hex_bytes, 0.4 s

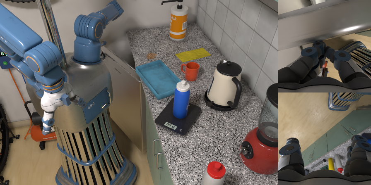R -262 563 536, 0 100 0, 56 0 83, 115, tips 0 -72 116, 15 70 117, -15 70 117. L -313 1003 1545, 36 92 17, 43 0 -90, 0, tips 0 7 115, 14 -6 119, -15 -6 119. Camera 1826, -2 66 75, 100 3 0

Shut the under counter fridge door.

800800800800800800000800800800800800800800800800BB272E9AB75091E948FFF800800800800800800800800800
